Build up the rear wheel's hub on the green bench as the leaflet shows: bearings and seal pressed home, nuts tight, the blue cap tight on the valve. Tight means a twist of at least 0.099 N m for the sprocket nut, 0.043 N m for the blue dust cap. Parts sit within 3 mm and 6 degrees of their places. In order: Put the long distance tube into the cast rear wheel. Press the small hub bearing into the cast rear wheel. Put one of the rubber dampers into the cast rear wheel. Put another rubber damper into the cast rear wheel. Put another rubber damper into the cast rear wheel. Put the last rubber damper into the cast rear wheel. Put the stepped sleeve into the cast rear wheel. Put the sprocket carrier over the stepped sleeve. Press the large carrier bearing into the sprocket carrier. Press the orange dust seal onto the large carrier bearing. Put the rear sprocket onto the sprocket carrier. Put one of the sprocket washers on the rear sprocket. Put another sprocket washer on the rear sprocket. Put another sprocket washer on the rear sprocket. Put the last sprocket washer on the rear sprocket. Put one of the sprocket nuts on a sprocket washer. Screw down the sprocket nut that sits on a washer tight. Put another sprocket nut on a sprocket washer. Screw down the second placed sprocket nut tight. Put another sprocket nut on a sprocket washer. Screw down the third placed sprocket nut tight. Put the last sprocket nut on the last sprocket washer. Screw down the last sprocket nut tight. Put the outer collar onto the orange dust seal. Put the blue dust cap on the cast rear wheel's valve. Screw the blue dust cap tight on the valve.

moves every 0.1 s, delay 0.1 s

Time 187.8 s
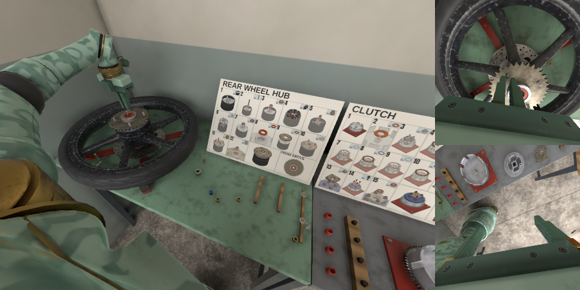C544 R629554211500600500582500443110e585490154 L409593398500600500593500462009e399544327 E535545

L510479494
L521477488
L534484479
L545494472
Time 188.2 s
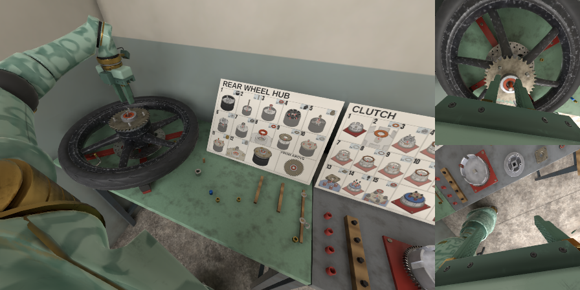C544 R629554211500600500582500443110e585490154 L416585394500600500593500462030e398542325 E535545

L551504469
L553511468
L552515468499500499500
L552515468e504500505
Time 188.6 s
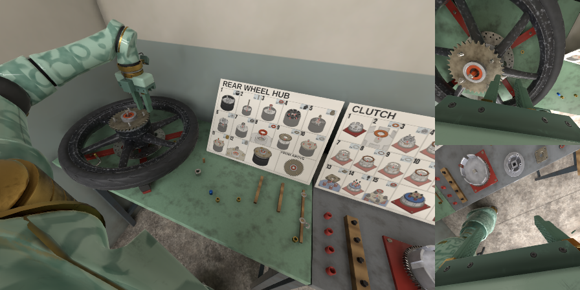C544 R629554211500600500582500443110e585490154 L437587381499600501593501462030e395543323 E535545

L553515467
L553515467
L553516467
L552516468
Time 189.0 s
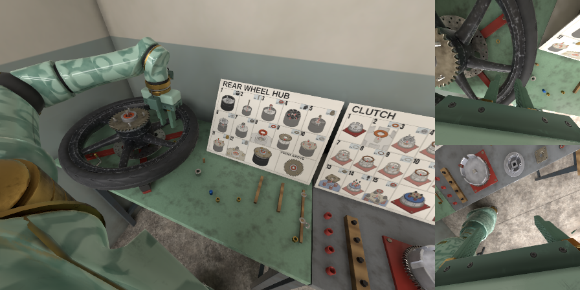C544 R629554211500600500582500443110e585490154 L460594367499600501593501462030e399544326 E535545

L553516467
L553515467
L552515467
L553516467e541509519
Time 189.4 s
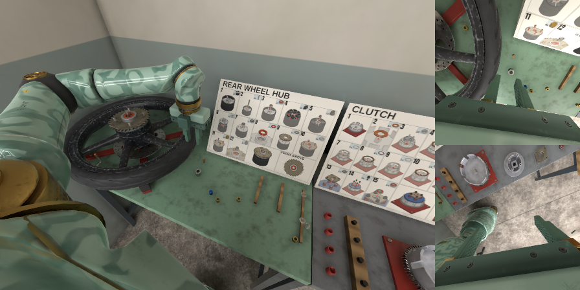C544 R629554211500600500582500443110e585490154 L483601353499600500593501462030e410547335 E535545

L553516467
L552515467
L551515467
L551515468
